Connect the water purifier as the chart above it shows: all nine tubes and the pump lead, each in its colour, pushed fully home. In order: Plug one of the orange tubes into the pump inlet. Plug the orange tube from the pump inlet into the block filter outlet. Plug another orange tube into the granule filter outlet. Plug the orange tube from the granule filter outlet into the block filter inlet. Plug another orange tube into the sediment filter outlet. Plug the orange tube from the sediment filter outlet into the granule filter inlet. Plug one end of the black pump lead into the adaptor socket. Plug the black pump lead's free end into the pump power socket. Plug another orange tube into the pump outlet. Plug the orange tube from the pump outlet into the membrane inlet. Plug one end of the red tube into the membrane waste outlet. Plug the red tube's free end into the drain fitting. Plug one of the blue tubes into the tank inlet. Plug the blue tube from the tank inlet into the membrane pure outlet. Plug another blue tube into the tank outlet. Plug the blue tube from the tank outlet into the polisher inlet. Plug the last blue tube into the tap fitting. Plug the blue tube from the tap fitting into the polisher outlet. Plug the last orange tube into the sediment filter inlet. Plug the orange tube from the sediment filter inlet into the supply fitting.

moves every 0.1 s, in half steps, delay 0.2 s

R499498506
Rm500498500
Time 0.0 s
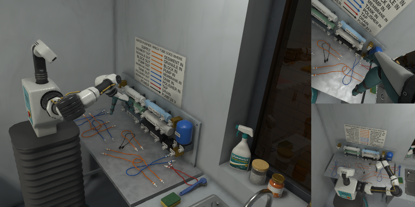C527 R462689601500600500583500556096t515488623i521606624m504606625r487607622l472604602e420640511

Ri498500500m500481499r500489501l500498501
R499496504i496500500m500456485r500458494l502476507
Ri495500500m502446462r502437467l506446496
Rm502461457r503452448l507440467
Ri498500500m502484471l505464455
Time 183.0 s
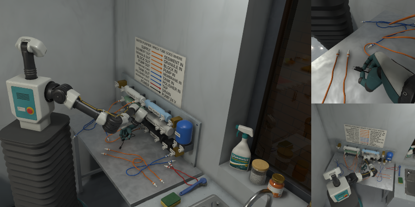C527 R462776656494581442426536557000t518535606i519556608m507545563r490543556l478542551e447712604

R509484506476542462500
R507486506479544463500
R507486506482544461500
R508488508484546460500
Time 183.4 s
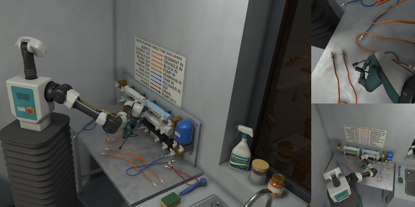C527 R464772657494569428465566566000t518535606i519556608m507545563r490543556l478542551e447712604

R508490508488546463500
R509490506492548461500
R509492506494548460500
R507492506498548461500
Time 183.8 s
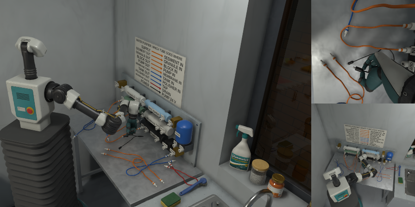C527 R466771658489566426503575566000t518535606i519556608m507545563r490543556l478542551e447713603

R507492508502548462500
R508492508504548462500
R507494508506548462500
R507496506510548463500
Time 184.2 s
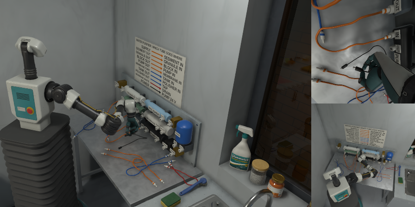C527 R468770660482571432547567557000t518535606i519556608m507545563r490543556l478542551e446714601

R507496506512548464500
R507496506516548465500
R507496506518546465500
R507496506522546466500
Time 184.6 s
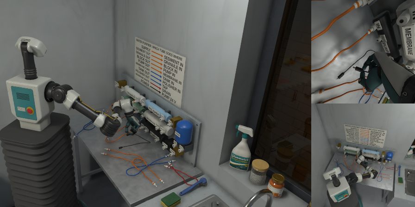C527 R470770662480582446580545539000t518535606i519556608m507545563r490543556l478542551e445715598

R505498507523546468500
R507498508525546471500
R507498508529548471500t501509496
R505500505531546472500t500505498i501495498
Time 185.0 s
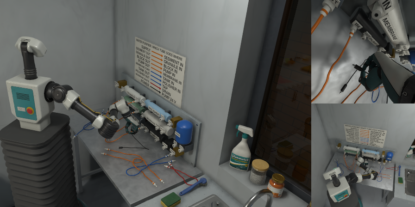C527 R472770664486593467597519513000t518538605i519552606m507545563r490543556l478542551e442717596

R505500505532546474500t500502500i500498500
R505500507532546476500t500503499i500497499
R505500507534546477500
R503500505535544479500t500505498i501495498
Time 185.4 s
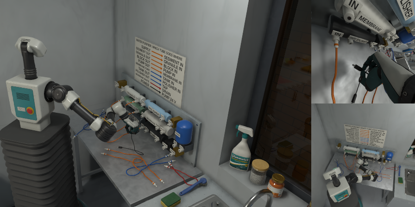C527 R474771666498600494598501481000t518538606i519553607m507545563r490543556l478542551e438722593

R503500505537544479500i501496498
R503500505535542481500
R503500505532540484500
R501500504527532488500
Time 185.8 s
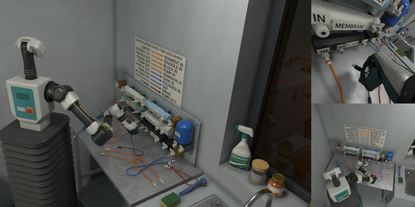C527 R475771668515597518587496450000t518538606i519553607m507545563r490543556l478542551e432729592

R499498504521522490500
R498498502514514493500
R498498502507508495500
R498498502502504498500
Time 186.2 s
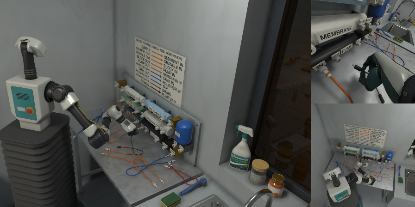C527 R476771669526592530576500435000t518538606i519553607m507545563r490543556l478542551e429732592

hold
hold
hold
hold
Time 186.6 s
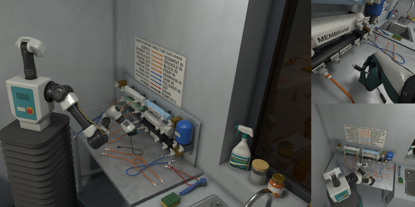C527 R476771669527591531575500433000t518538606i519553607m507545563r490543556l478542551e428733593

R497498503
hold
hold
hold
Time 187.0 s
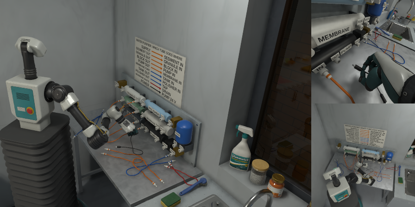C527 R476771669527591530575500433000t518538606i519553607m507545563r490543556l478542551e427734593

B499498496
B495492485
B489485470
B484478456
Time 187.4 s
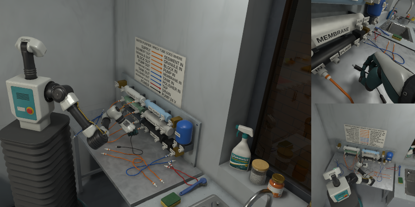C527 R479771664528591529572499431000t518538606i519553607m507545563r490543556l478542551e428734590

B481474449
B481473447
B483476452
B486482462
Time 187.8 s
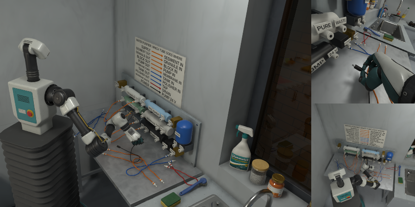C527 R493772628532591525561500421000t518538606i519553607m507545563r490543556l478542551e430733566

B491488475
hold
hold
hold
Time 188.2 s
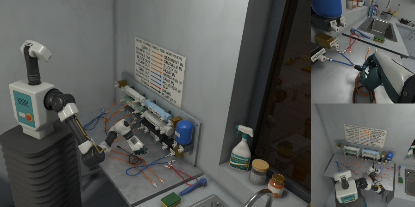C527 R495771614534591523556500417000t518538606i519553607m507545563r490543556l478542551e429734553

hold
hold
hold
hold
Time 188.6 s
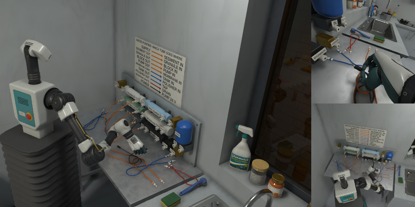C527 R495772615534591523556500417000t518538606i519553607m507545563r490543556l478542551e429734553

hold
hold
hold
R484478509505500489500
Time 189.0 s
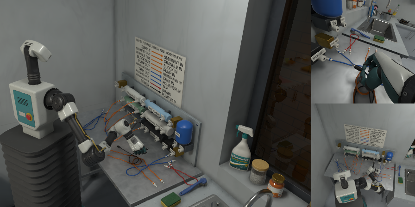C527 R495771615534591523556500417000t518538606i519553607m507545563r490543556l478542551e429734553

R467458519511502476500
R448436530524508466500
R439422536533516460500t501505497i501494497
R437418537540524459500t501507497i501493497
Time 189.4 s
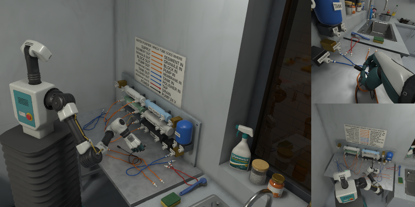C527 R490763619547583530554499416000t518538606i519553607m507545563r490543556l478542551e422739554

R438420540545532465500t501508496i501492496
R440420538544538469500t501509495i501491495
R447418536539540470500t501511494i502490494
R467404528532534466500
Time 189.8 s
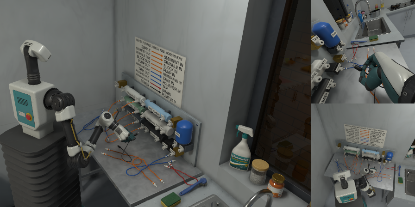C527 R477745626574556537536514408000t518538606i520552608m507545563r490543556l478542551e400754572

R486392515521530462500
R493386505511530457500t501511494
R487388501505534456500
R477394503496538454500
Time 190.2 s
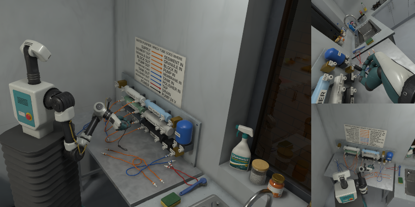C527 R473719629595524522516523404000t518539606i520552608m507545563r490543556l478542551e393757594

R467406509486540454500
R461428518473538455500
R458452526462534459500
R452468531455530462500
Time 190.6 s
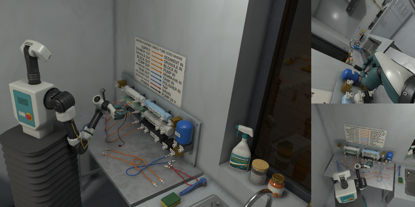C527 R468702630600497496497511401000t518539606i520552608m507545563r490543556l478542551e394755607

R449478536453528461500
R440482542454524457500
R432480549457520454500
R423470553466516452500
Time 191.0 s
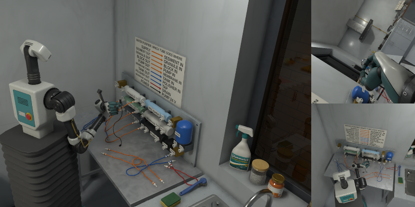C527 R456696637592465482475483405000t518539606i520552608m507545563r490543556l478542551e394755606

R416456555474514449500
R419442554484510450500
R426434547487506454500
R454450533473496474500
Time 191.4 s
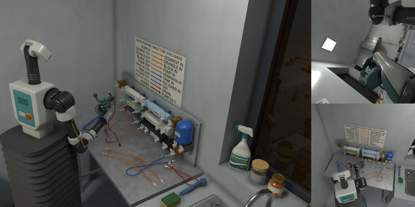C527 R439686648572433482458478412000t518539606i520552608m507545563r490543556l478542551e395754609

R484476515455486492500
R509502498445478508500
R521518488446476521500
R526528485450472530500
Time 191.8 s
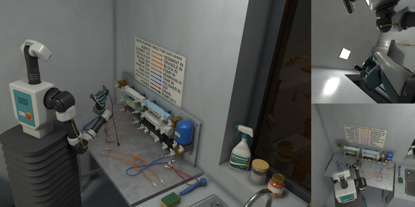C527 R435681653568428514466453419000t518539606i520552608m507545563r490543556l478542551e394756599

R529530488453468535500
R531530488457466536500
R534532487462464535500
R538538486469464538500
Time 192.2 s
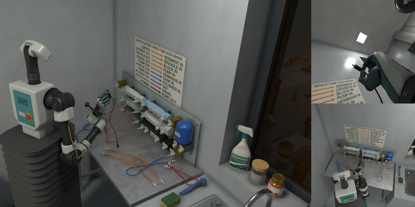C527 R442688651574453547495426433000t518539606i520552608m507545563r490543556l478542551e391755573

R544544485474468545500
R555554481484478556500
R562562479495490560500
R557560482509502561500
